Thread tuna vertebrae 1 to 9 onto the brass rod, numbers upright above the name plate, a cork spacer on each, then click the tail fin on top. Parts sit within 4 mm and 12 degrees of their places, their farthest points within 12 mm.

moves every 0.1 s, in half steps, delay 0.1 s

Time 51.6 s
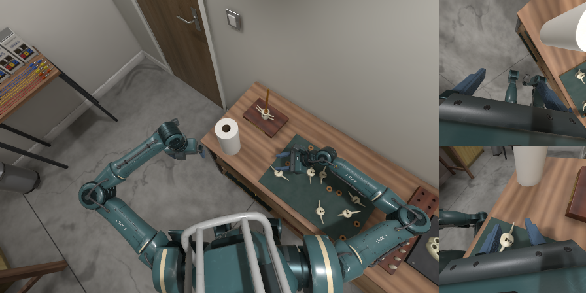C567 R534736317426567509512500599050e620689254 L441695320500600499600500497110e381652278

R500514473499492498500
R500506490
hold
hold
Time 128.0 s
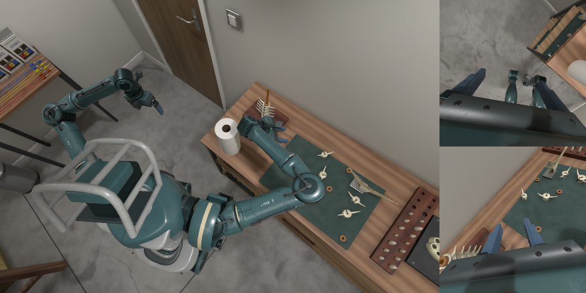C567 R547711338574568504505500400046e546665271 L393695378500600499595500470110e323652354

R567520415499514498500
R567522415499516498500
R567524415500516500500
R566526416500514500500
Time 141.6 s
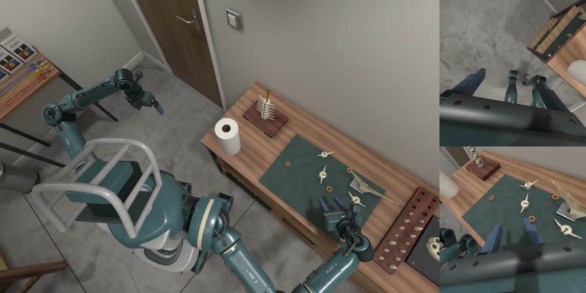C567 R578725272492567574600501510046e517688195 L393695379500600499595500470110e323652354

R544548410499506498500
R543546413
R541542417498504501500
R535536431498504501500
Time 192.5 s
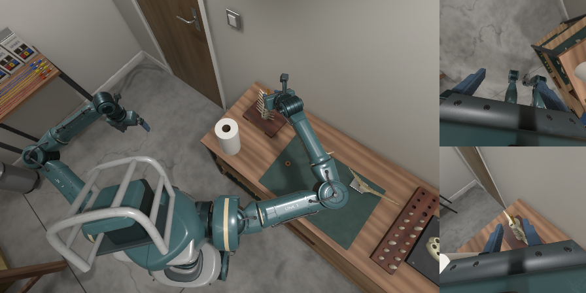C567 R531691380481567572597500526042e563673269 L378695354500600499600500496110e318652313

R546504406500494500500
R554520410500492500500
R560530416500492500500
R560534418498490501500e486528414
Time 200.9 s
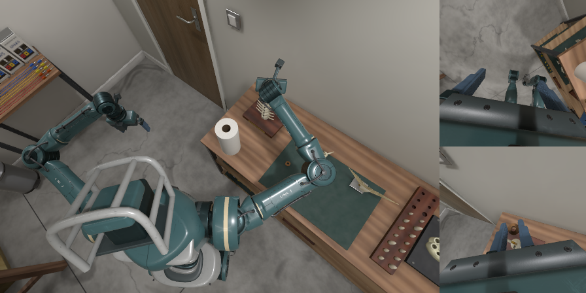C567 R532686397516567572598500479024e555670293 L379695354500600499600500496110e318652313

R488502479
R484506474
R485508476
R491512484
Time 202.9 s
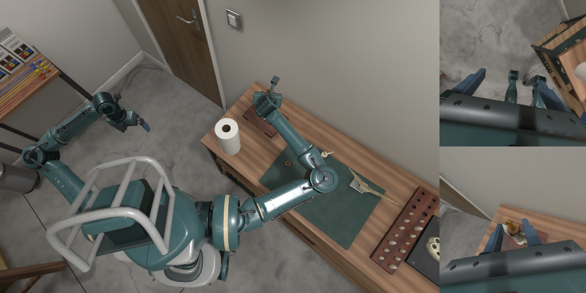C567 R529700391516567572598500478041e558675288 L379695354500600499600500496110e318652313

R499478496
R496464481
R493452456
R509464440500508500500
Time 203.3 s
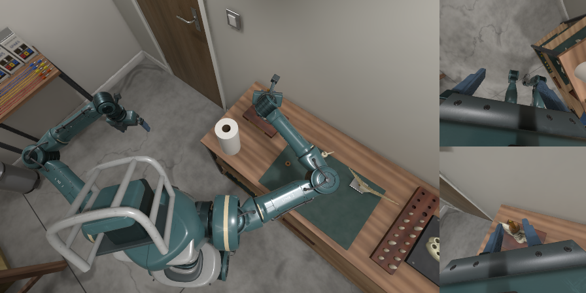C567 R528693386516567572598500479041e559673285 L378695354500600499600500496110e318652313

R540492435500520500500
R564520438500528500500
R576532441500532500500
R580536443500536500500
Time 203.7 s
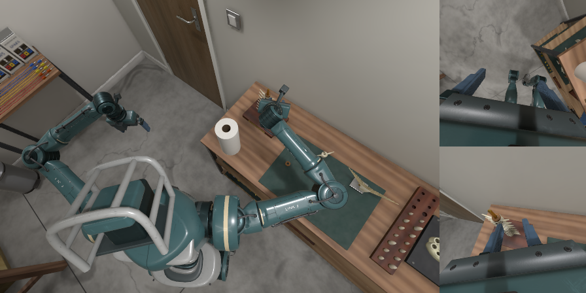C567 R540695372530567568592500460041e562675273 L379695354500600499600500496110e318652313

R581540445498536501500
R581546445497536500500
R581552445499534498500
R577556446500534500500
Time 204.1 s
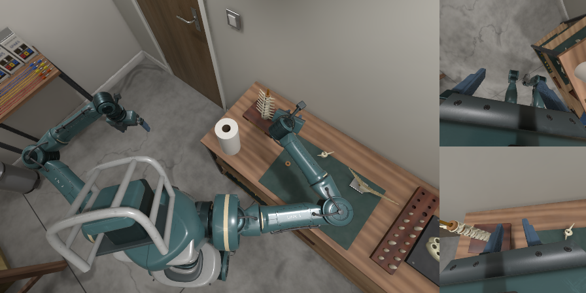C567 R558705360547567557578500437041e564676261 L379695354500600499600500496110e318652313

R575558447498534501500
R572562449498532501500
R567568450500530500500
R566570451500530500500
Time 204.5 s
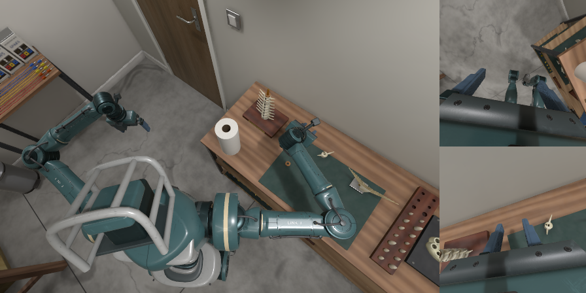C567 R574718348559567544560500420041e564676253 L379695354500600499600500496110e318652313

R566570451500530500500
R564568452500528500500
R560566453500528500500
R549554462498522501500
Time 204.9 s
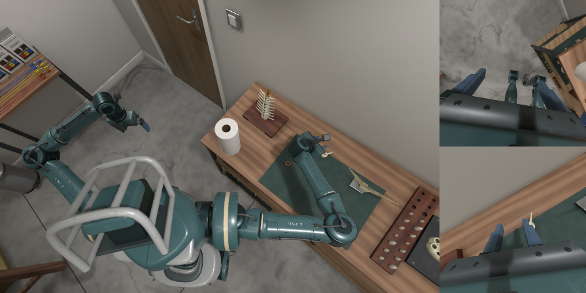C567 R588733337568567530541500409041e564676250 L379695354500600499600500496110e318652313

R531536475498514501500
R517520486500508500500
hold
hold
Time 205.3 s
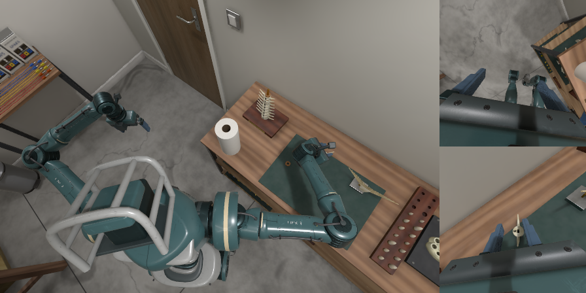C567 R593738333570567525534500406041e564676250 L379695354500600499600500496110e318652313

hold
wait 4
R500500503
hold
hold
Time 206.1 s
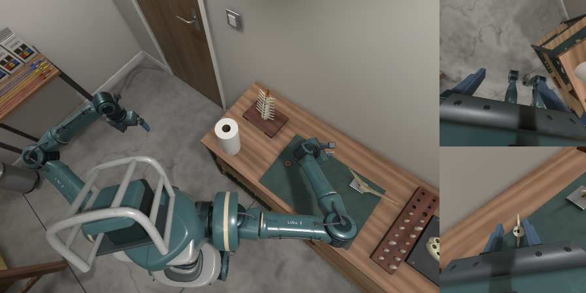C567 R593738334570567525534500406041e564676251 L379695354500600499600500496110e318652313

hold
R504512495500502500500
R506524491500504500500
R506534491
R504540495
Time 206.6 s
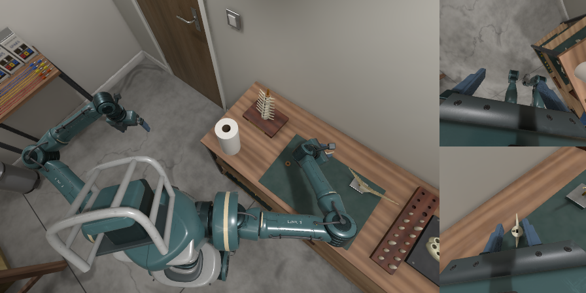C567 R594742333570567524533500405041e564676251 L379695354500600499600500496110e318652313

R500534497
R500522500
R500510500
hold
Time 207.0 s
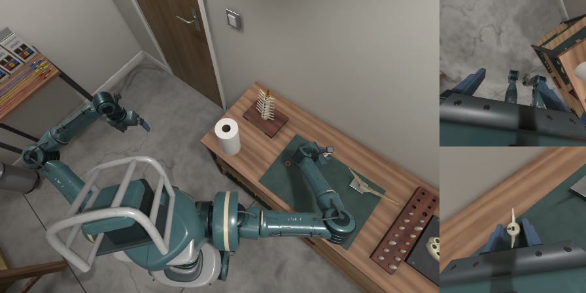C567 R594748332570567524533500405041e564677253 L379695354500600499600500496110e318652313

hold
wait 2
R500496500500500500482
hold
R500496500
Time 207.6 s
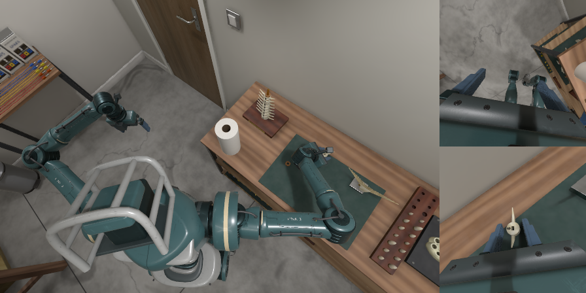C567 R594748332570567524533500405034e564677253 L379695354500600499600500496110e318652313

hold
hold
R500498500
R500486500500500500495
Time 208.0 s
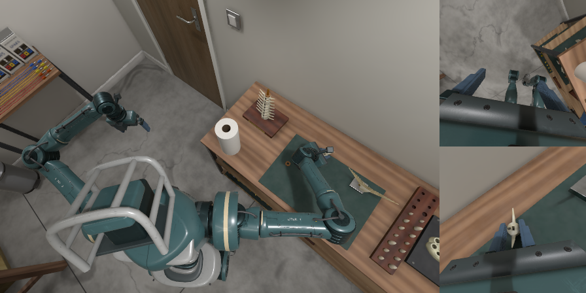C567 R594747332570567524533500405026e564677253 L379695354500600499600500496110e318652313

R500468503
R488448511500490500500
R477436519500478500500
R469440525500470500500
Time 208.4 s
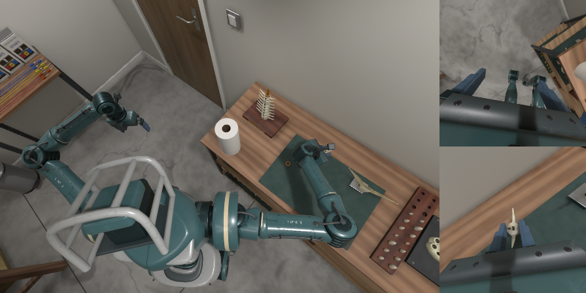C567 R591737334568567529540500408026e563675249 L379695354500600499600500496110e318652313

R462450532502466499500
R458456535502462499500
R458456535500462500500
R457454533500462500500
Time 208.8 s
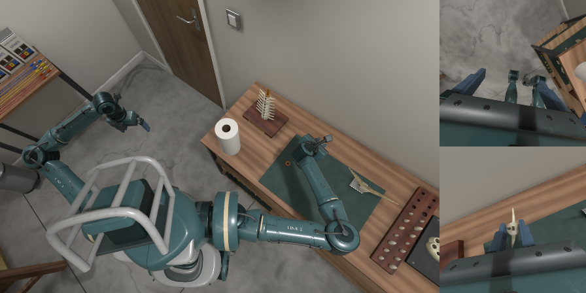C567 R583727342557567547563500423026e563673244 L379695354500600499600500496110e318652313

R457456533502462499500
R457456533502462499500
R456456531500462500500
R458458530500462500500
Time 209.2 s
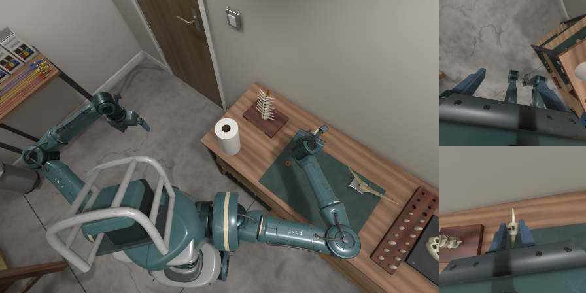C567 R573717349542567561583499444026e562672242 L379695354500600499600500496110e318652313

R458460530502464499500
R458462530502464499500
R456464531500462500500
R455464530500462500500
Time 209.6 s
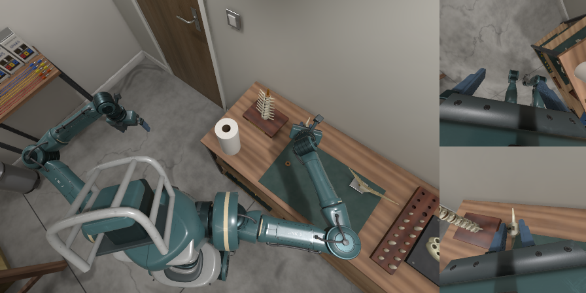C567 R563709356523567571595500470026e562672243 L379695354500600499600500496110e318652313

R456466528500462500500
R456468528500462500500
R456470528500462500500
R455470527502462499500
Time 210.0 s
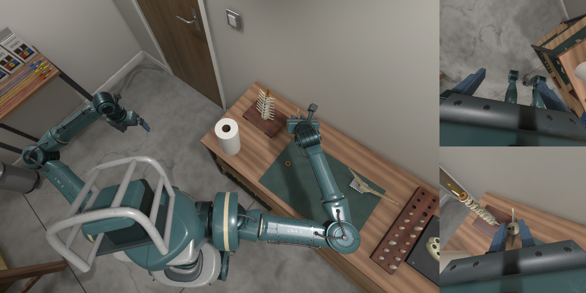C567 R553702362501568574600500498026e563673248 L379695354500600499600500496110e318652313

R455472527502464499500
R457474526500464500500
R457474526500462500500
R456476524500462500500
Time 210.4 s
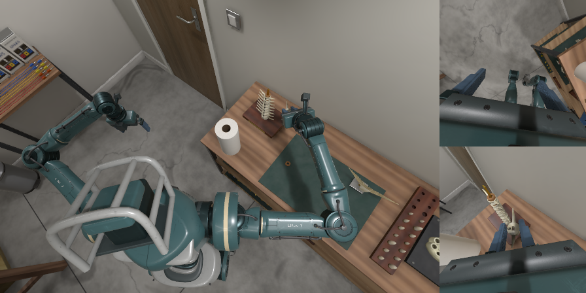C567 R544696368480567571596500527026e564675256 L379695354500600499600500496110e318652313

R456478524500464500500
R456478524502464499500
R456478524502462499500
R456478524500462500500e493498559 Le500500500
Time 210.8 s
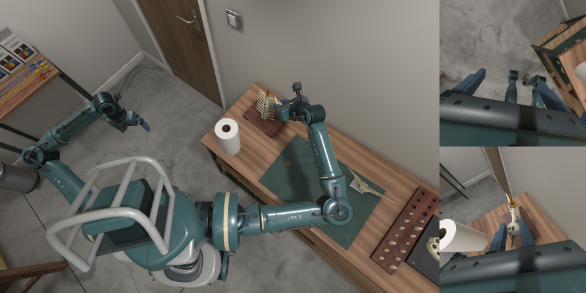C567 R534691373461567563585500553026e563676268 L379695354500600499600500496110e318652313

R457480523500464500500
R457478523502464499500
R459482522500464500500
R465484520500468500500
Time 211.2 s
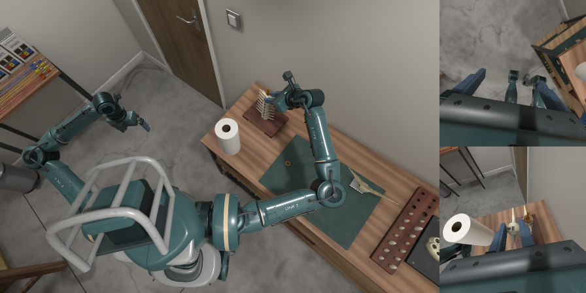C567 R524686378444567549566500575026e560676281 L379695354500600499600500496110e318652313

R472486515500476500500
R484492509500486500500
hold
R502500499
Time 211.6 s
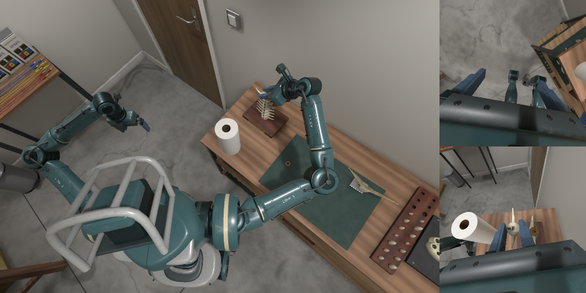C567 R520684380439567542557501582026e558675288 L379695354500600499600500496110e318652313

hold
R500500500
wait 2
R505502507
R510502517
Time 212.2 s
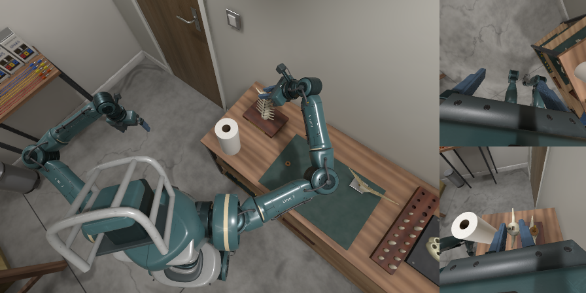C567 R520684380439567542557501582026e558675288 L379695354500600499600500496110e318652313

R518504532
R528504546502502499500
R526506543
R516508526
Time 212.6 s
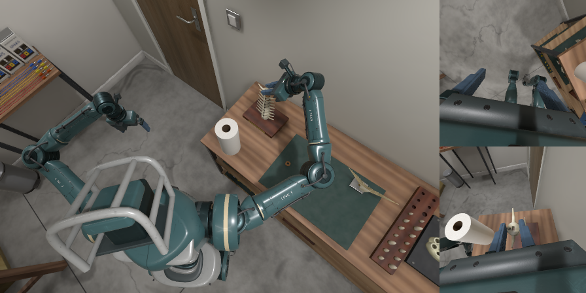C567 R525685388439567542557500582026e554675296 L379695354500600499600500496110e318652313

R508510511
R502512503
R500514500
R500516500
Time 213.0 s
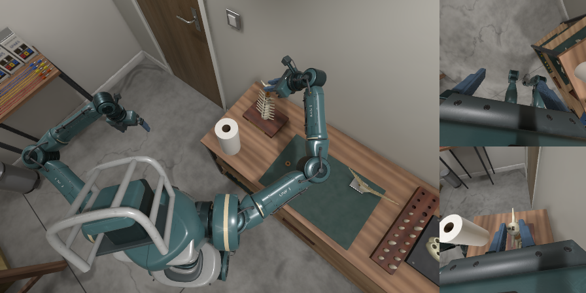C567 R526688390439567543557500582026e554676296 L379695354500600499600500496110e318652313

R500524500
R500536500
R500538500
R500530500
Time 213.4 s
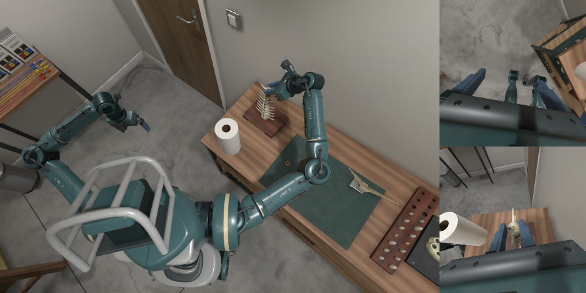C567 R526694390439567543557500582026e554678295 L379695354500600499600500496110e318652313

R500518500
hold
hold
hold
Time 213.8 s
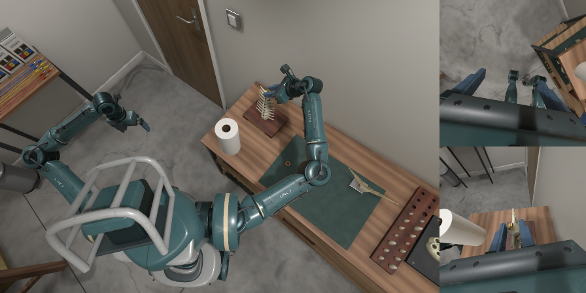C567 R526697390439566543557500582026e555679295 L379695354500600499600500496110e318652313

R500500500500500500500
hold
hold
hold
R500502500500500500514
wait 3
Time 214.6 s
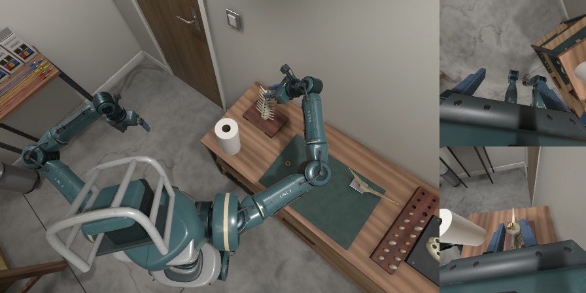C567 R526697390439566543557500582040e555679294 L379695354500600499600500496110e318652313

R501494502
R503482500497500500500
R510464493
R526444481
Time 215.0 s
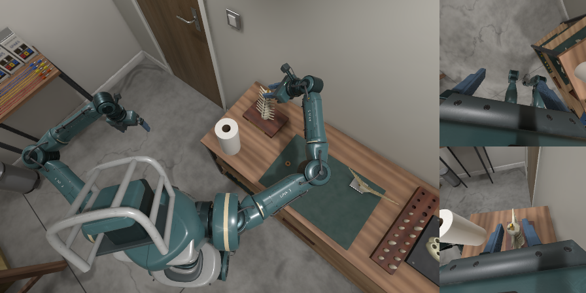C567 R527694390439567542557501582040e554678295 L379695354500600499600500496110e318652313

R541448461502502499500
R542480435500504500500
R537516415500504500500
R529540406500504500500
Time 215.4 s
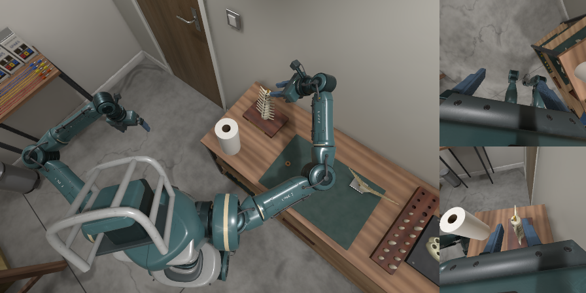C567 R534686382440567543559500581040e558676289 L378695354500600499600500496110e318652313

R520550405498506501500
R519556406498506501500
R518562408498504501500
R518568411500504500500
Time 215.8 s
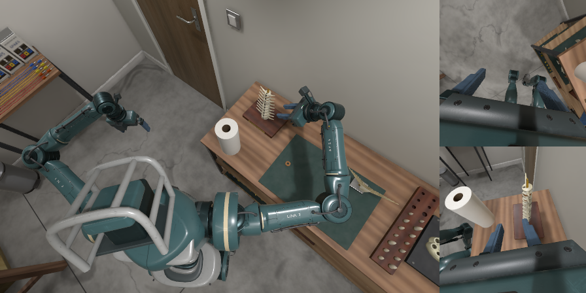C567 R540698358442567546563500578040e564675257 L379695354500600499600500496110e318652313

R517570414500506500500e491476404
R518572418498506501500e486484414
R518576421498504501500e482482427
R517580424499504498500e482482439
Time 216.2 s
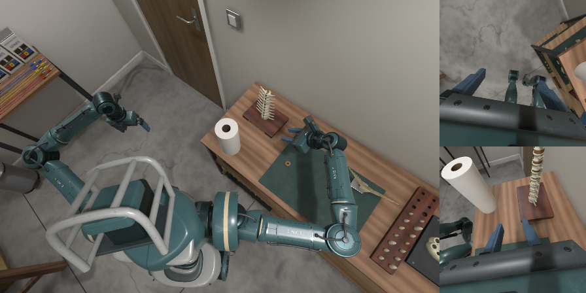C567 R544714340444567549566500575040e561670238 L379695354500600499600500496110e318652313

R516584432499504498500e484490453
R511586450e492500479
R506584471e499504496
R504562488e504506509
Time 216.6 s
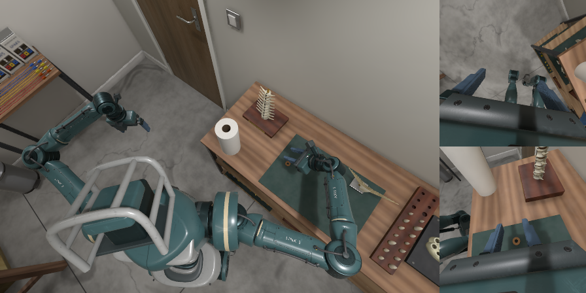C567 R547732326445567550567500574040e559670232 L379695354500600499600500496110e318652313

R500538497e504506509
R500516500499502498500e501504502
hold
R502500499500500500500
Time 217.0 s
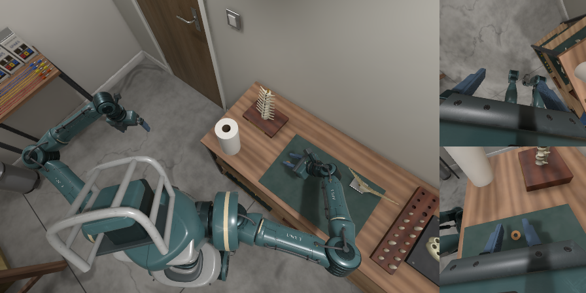C567 R547739326446568550568500573040e559671233 L379695354500600499600500496110e318652313

hold
hold
hold
hold
R500512497500500500496
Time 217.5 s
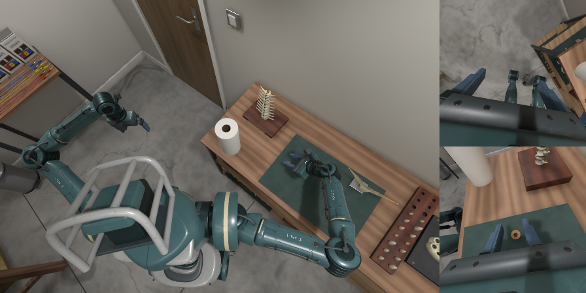C567 R547739326446568550568500574040e559671233 L379695354500600499600500496110e318652313

R502526496
R502536496
R500542497
R502534499
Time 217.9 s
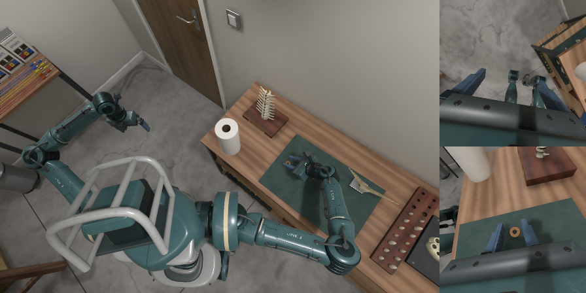C567 R547747325445567550568500574036e560672235 L379695354500600499600500496110e318652313

R502522499
R500510500
hold
hold
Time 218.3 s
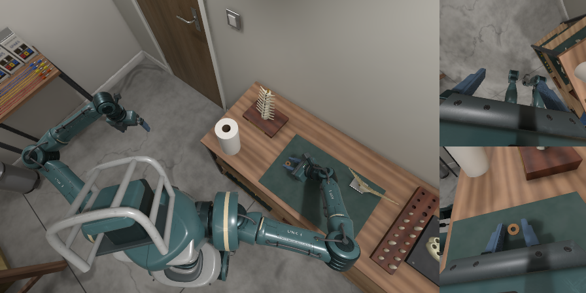C567 R547750325445567550568500574036e561673236 L379695354500600499600500496110e318652313

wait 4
R500500497
hold
hold
hold
R500502500500500500483
